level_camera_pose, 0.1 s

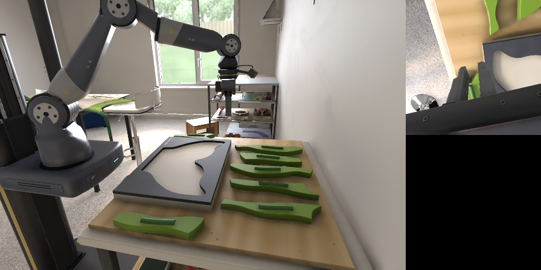R 84 213 789, 0 100 0, -11 0 -99, 18. Base. Camera 348, -2 35 94, 100 4 0
R521553447500600500489500401018 B500500500

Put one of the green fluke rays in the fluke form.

R531559439500600500479500402018
